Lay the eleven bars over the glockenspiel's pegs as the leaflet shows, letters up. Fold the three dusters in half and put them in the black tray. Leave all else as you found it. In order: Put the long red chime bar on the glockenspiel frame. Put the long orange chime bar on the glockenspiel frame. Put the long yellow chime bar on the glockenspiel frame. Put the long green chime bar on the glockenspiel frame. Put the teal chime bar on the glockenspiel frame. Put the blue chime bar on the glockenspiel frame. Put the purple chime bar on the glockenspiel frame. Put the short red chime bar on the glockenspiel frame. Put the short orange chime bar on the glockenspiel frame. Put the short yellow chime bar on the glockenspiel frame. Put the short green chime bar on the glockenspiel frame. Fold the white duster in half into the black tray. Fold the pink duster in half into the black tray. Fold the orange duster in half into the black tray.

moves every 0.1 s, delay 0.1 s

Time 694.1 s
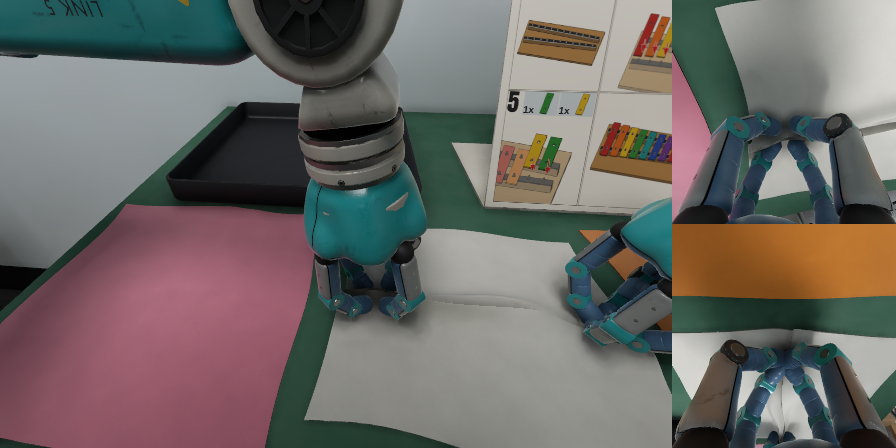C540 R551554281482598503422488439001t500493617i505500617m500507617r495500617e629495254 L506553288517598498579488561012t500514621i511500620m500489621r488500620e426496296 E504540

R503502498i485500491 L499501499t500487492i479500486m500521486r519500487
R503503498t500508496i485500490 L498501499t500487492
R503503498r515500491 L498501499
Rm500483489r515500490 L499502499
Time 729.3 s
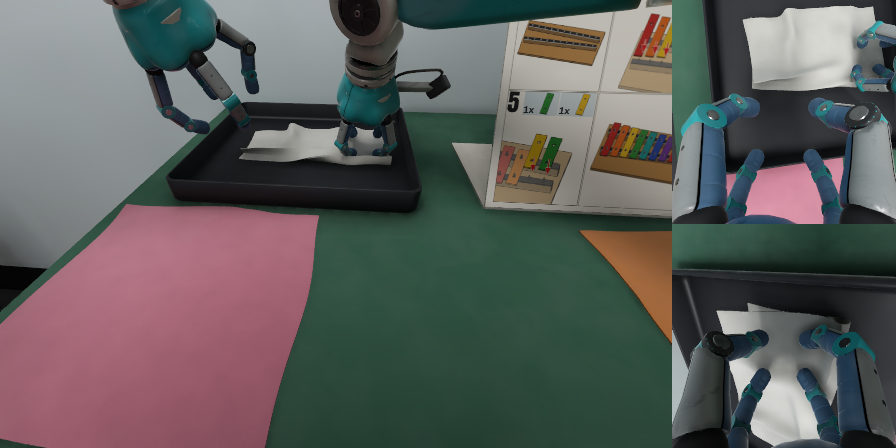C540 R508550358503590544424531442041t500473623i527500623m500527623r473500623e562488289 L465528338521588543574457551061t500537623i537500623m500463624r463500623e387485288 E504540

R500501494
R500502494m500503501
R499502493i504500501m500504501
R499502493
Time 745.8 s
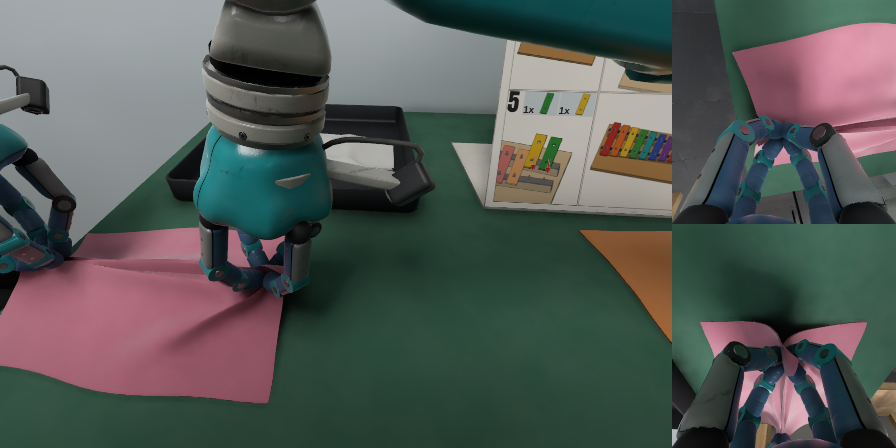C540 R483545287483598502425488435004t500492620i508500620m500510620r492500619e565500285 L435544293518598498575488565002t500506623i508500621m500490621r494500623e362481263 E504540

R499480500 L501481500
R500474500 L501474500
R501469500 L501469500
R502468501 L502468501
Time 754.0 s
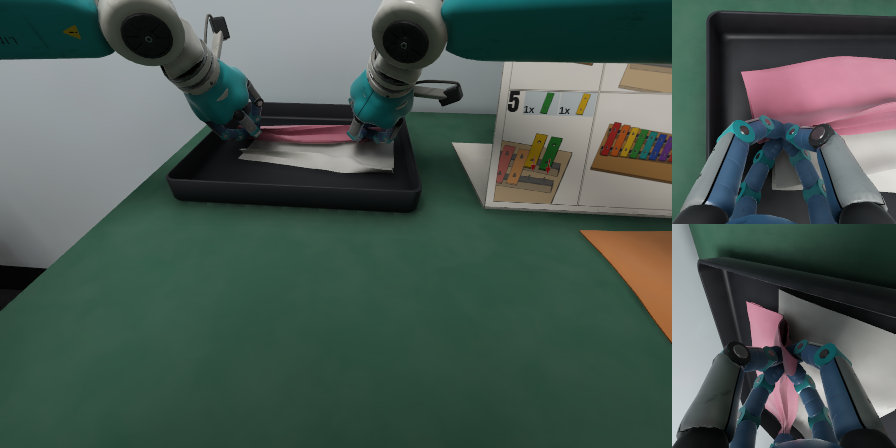C540 R510547362488576563426536443004t500492620i508500620m500510620r492500619e575496286 L463547365522577560573446542000t500505622i509500621m500491621r495500622e395497288 E504540

hold
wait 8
Rt500512493i479500485m500480487r518500488 L500498499t500486490i479500486m500519488r521500485
R499498498t500507496i485500491m500486492r512500493 L500498498t500499497i493500495m500506496r505500495
R499498497t500497501i499500499m500499499r499500500 L500497497t500506500i501500500m500499501r495500500
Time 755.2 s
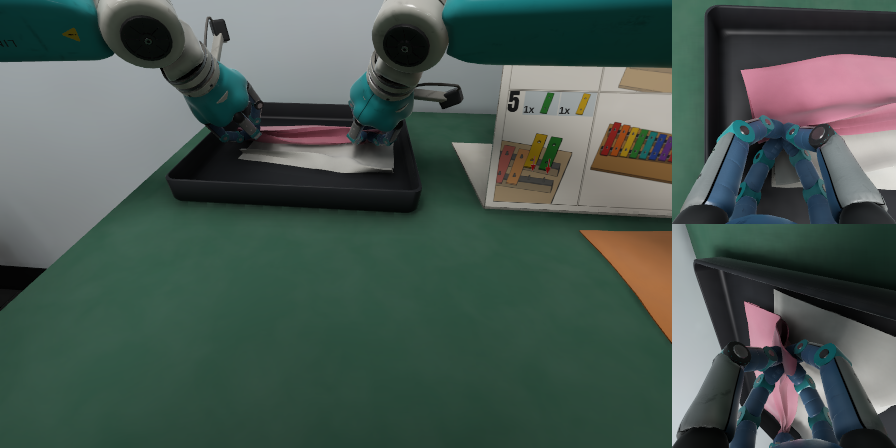C540 R510547361488576563426536443004t500492620i508500620m500510620r492500619e575496286 L463547365522577560573446542001t500505622i509500622m500491621r495500622e395497288 E504540

R500497496t500486503i513500502m500512503r486500504 L499497496t500516501i513500501m500488502r483500501
R500497495t500489503i510500502m500509503r489500504 L499497496t500507501i507500502m500493503r491500502
R500497495t500483502i519500502m500518503r481500503 L500497495t500512501i514500502m500486502r486500502
R500497495t500491501i512500501m500511501r488500501 L500497494t500510500i511500501m500489501r488500501
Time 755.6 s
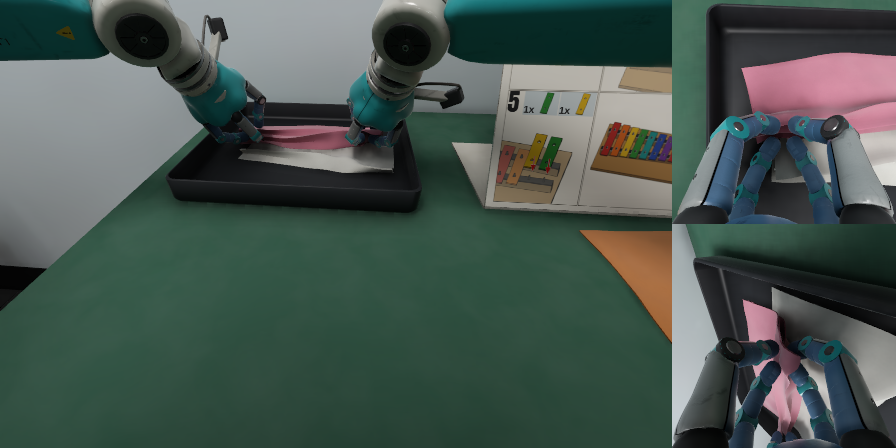C540 R509546360488576563426536443021t500482622i515500622m500516622r484500622e576496286 L463546364522577560573446542019t500517623i516500622m500484623r485500622e394497288 E504540

R500497494i508500500r493500500 L500497494r490500500
R499497493m500502500 L500497493
R500497492 L499496492i502500500
R499495490 L499495490e495496499
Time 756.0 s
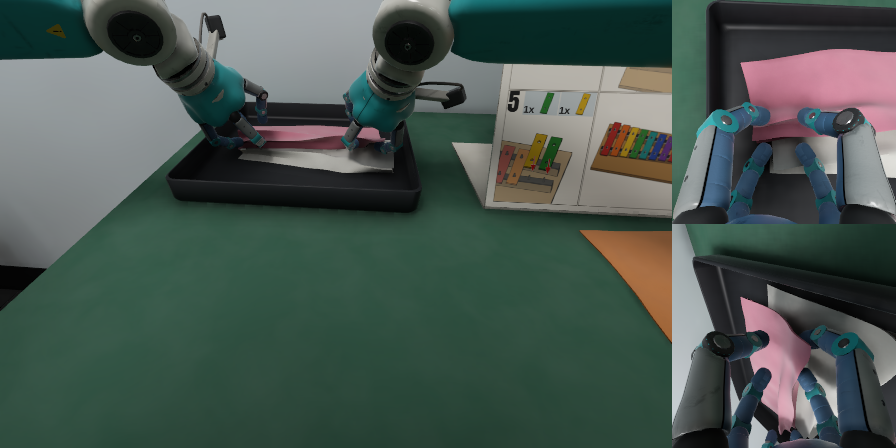C540 R509546357488576563426536443040t500473623i527500623m500527623r474500623e578497285 L463545361522577560573446542039t500526623i526500623m500474624r474500623e393497287 E504540

R499493489499500501500 L499493489499500500500
R499490487497500501500t500498500i502500500m500503500r497500500 L499490487498500500500t500503500i503500499m500498499r497500500
R499487486496500500500 L499486486497500500500
R498482486496500500500t500496500i504500500m500504500r496500500 L499483485496500501500t500504500i504500500m500496500r496500500
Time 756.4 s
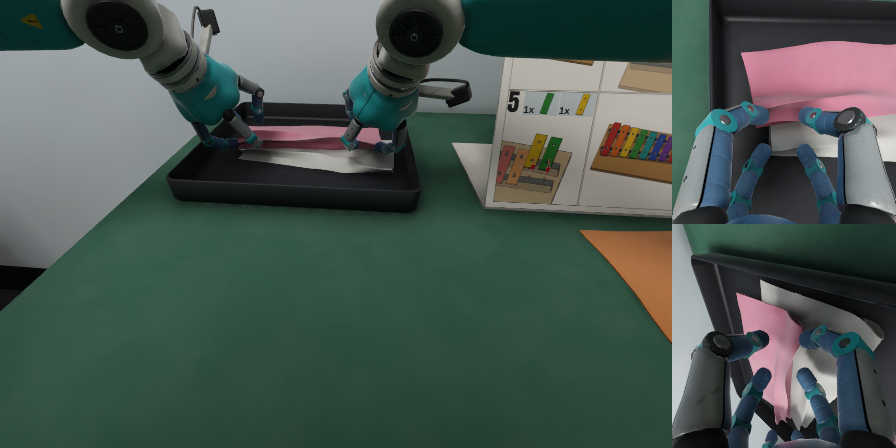C540 R509543353488578562425534443040t500473623i527500623m500527623r473500623e580496285 L462543357522577559573447542041t500527623i527500623m500473623r473500623e390495286 E504540

R498479485495500500500t500496500i504500500m500504500r496500500 L499480485494500501500t500503500i504500500m500496500r496500500
R499476485494500501500t500496500i504500500m500504500r496500500e504485505 L498477485493500501500t500504500i504500500m500495500r496500500
R499476485493500501500t500496500i504500500m500504500r495500500 L499476485493500500500t500504500i504500500m500495500r496500500
R498478486493500500500t500497500i504500500m500504500 L499477486493500500500t500504500i504500500m500496500r496500500
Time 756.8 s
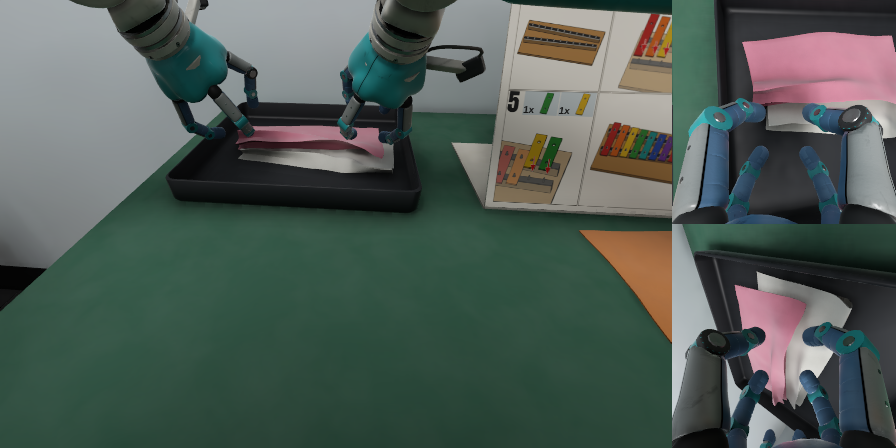C540 R508534346487583555425528440050t500468623i532500623m500532623r468500623e582490287 L462534350521583552574452547050t500532623i532500623m500468623r468500623e387488287 E504540

R498482488494500500500t500496500i505500500m500505500r495500500 L499481488494500501500t500504500i505500500m500495500r495500500
R499486491495500501500 L499486491495501501500t500503500
R500492495 L500492495
R500496498499500500500t500499500 Lm500499500
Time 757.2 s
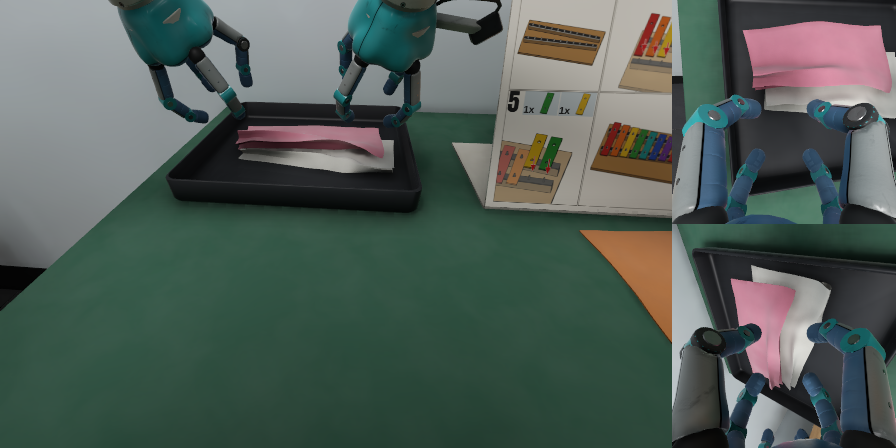C540 R508528342486586548425523438058t500464623i536500623m500536623r464500623e582487288 L461528346521587545574456550059t500536623i536500623m500464623r464500623e387484288 E504540

R500498499
hold
Rt500496500i504500500m500504500r496500500 L500498500t500496500i496500500m500504500r504500500
R500498496499500500500t500487500i512500500m500512500r488500500 L501498503t500495500i495500500m500505500r505500500
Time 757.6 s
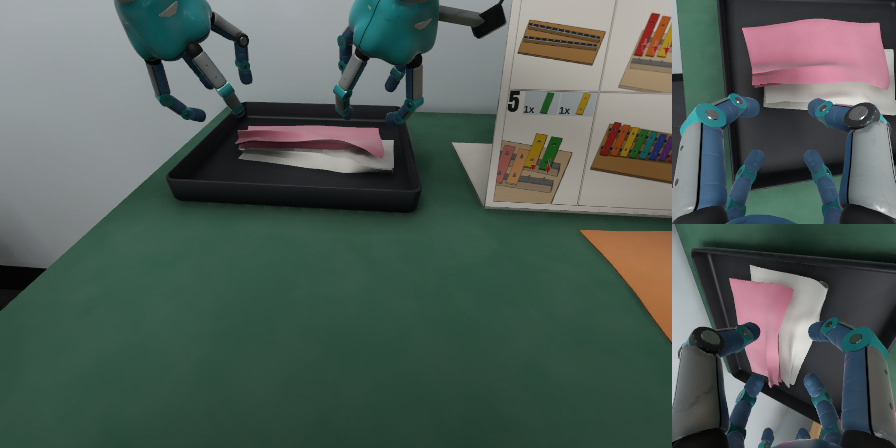C540 R508527342486587547425522438061t500463623i537500623m500538623r463500623e582487288 L461527346521587544574456551060t500536623i537500623m500463623r463500623e387484288 E504540

R501497493498500500500t500480500i520500500m500520500r480500500 L501499508499499501500
R502496489498500500500t500476500i525500500m500525500r475500500 L502499513498499502500t500496500i495500500m500505500r505500500
R502496485497500500500t500482500 L503500517497499503500t500497499i496500499m500504499r504500499
R503495482495500500500 L504501522496498504500t500490497i487500496m500514496r514500496
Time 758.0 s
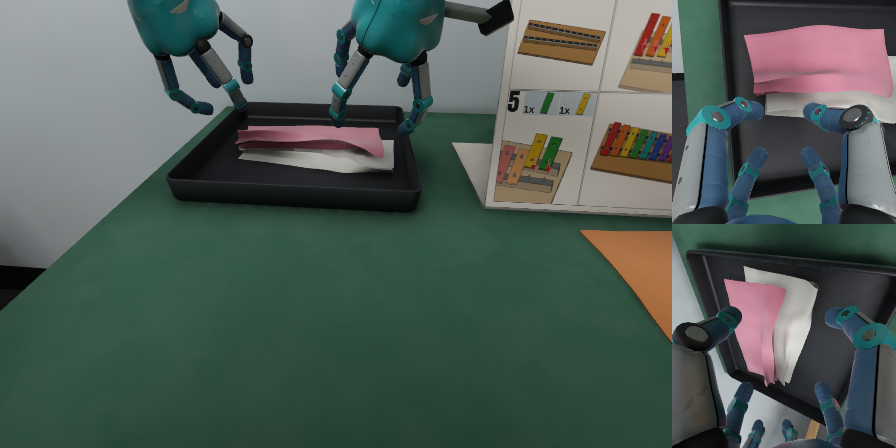C540 R508527338486588545425521437104t500441624i558500624m500558624r442500624e583487288 L462528350519588543575459552049t500531623i532500623m500468623r468500623e389484289 E504540

R504494479495500500500 L504503526496498505500t500497499i496500499m500504499r504500499
R505494478494500501500 L504505527496498505500t500492498i488500497m500512497r512500497
R506495478494501501500 L504507526495498505500t500505502i505500502m500494502r494500502
R506495478494500500500 L504508526495498505500r494500502
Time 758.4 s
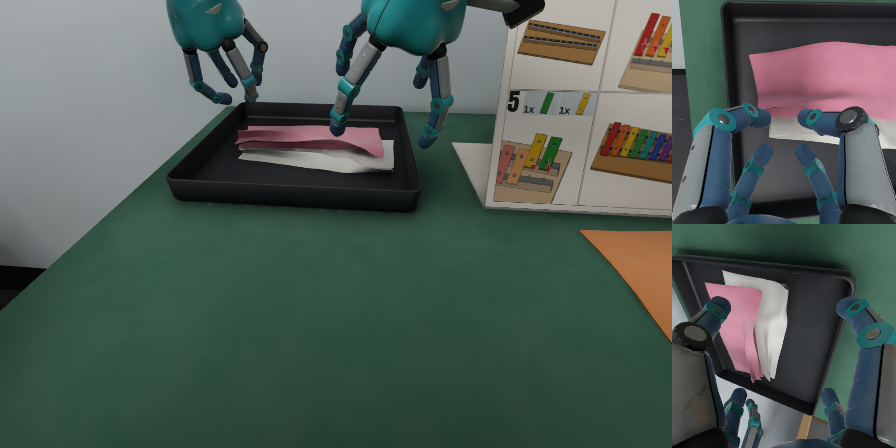C540 R511525328486592537425514436117t500435624i565500623m500565624r435500623e587487287 L464531363510593535576469558033t500524621i522500621m500478621r478500621e404482296 E504540

R508495478494500500500 L504511525495498506500t500506502
R509496479494500500500 L503514523496498505500
R510497480493500501500 L502516520498498503500i502500501
R512497481494500501500 L501517514499499502500
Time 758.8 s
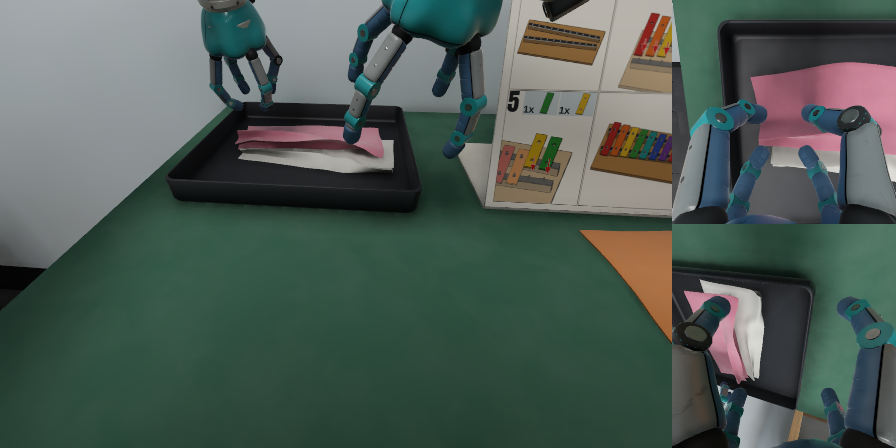C540 R514523320485594529425509435117t500434624i565500623m500565624r435500623e590487286 L465536372504596529576478561046t500530623i529500623m500471623r471500623e416481299 E504540

R513498481496500500500 L500515509
R514499481496500500500 L500511506
R514499481496500500500 L500509503
R514499482497500500500 L500509500
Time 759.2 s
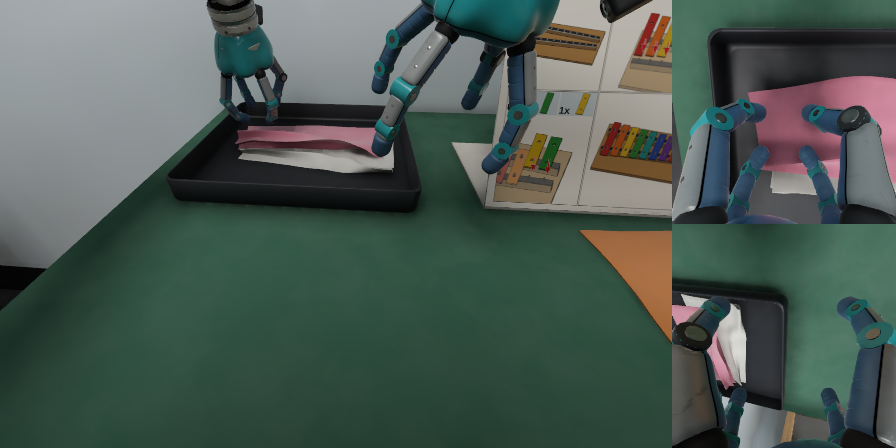C540 R520523312484596523425503434117t500434624i565500623m500565624r435500623e596488284 L465543376502596529576480562046t500530623i530500623m500470623r470500623e424483300 E504540

R515499482497500500500 L500509498
R516499482497500500500 L499508495
R516498483497500500500 L499506493
R516499484496500500500 L499504491
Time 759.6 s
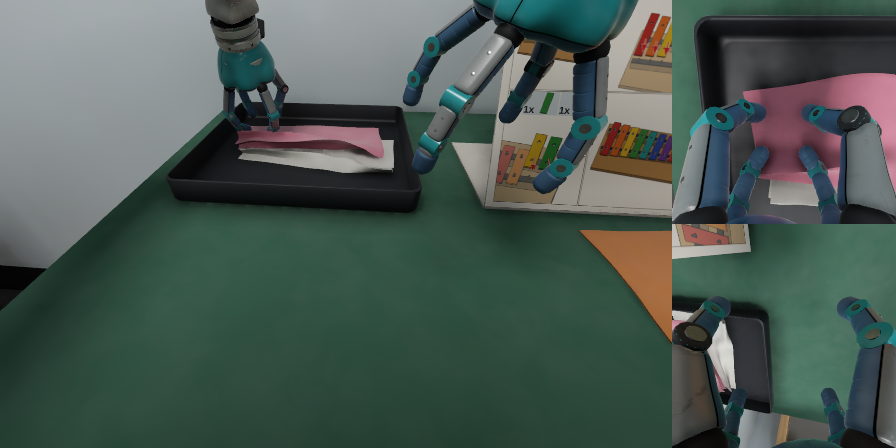C540 R527523305484597519425501434117t500434624i565500623m500565624r435500623e603489280 L465547375502596529576480562046t500530623i530500623m500470623r470500623e425486300 E504540

R516499485497500500500 L499502490
R518499485497500500500 L499502489
R518499485497500500500 L499501489
R518500486497500500500 L499500489
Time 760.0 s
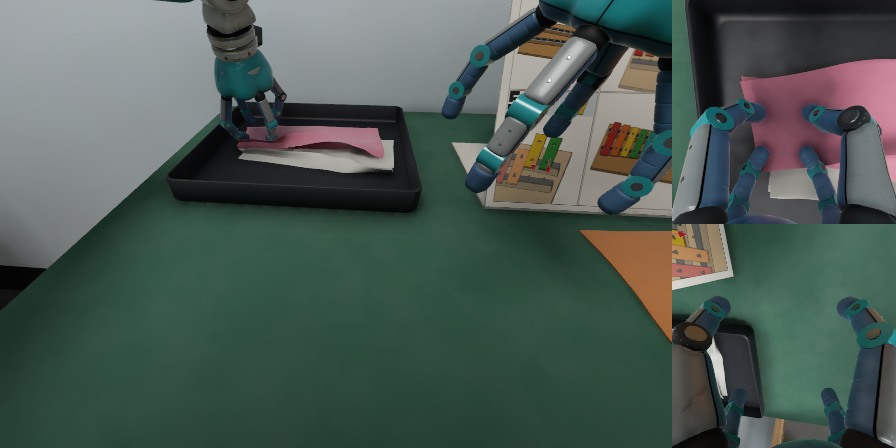C540 R534523299484598514425497434117t500434624i565500623m500565624r435500623e610489276 L465549371502596529576480562046t500530623i530500623m500470623r470500623e420487299 E504540

R518500486497500501500 L499499489
R519500487497500501500 L499499489
R519500487497500500500 L499498490
R519500488497500500500 L500495492
